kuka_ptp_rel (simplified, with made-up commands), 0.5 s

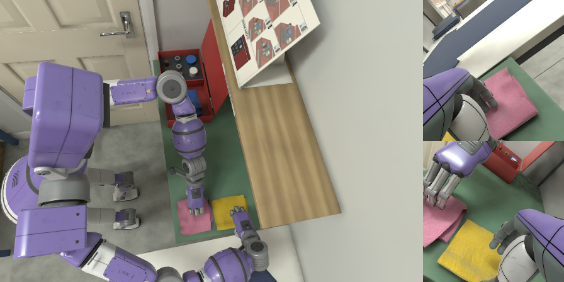R joints 95 40 -73 55 114 -77 -85, 576 -221 63, 0 4 -100, -2 100 4, 50, tips 15 14 124, 21 79 125, 4 79 125, -13 80 122. L joints 125 6 -133 95 -63 10 154, 419 -115 24, 0 -3 -100, -1 100 -3, 53, tips 15 -13 124, 21 -81 125, 4 -81 125, -12 -81 121. Torso joints 421. Base. Camera 364 -247 1113, 15 34 -93, 98 -15 11

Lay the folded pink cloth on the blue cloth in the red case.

R: GRIP(50.1)
L: PTP_REL {A1 -0.63, A2 -0.80, A3 -0.83, A4 -0.89, A5 -0.02, A6 -0.73, A7 0.14}
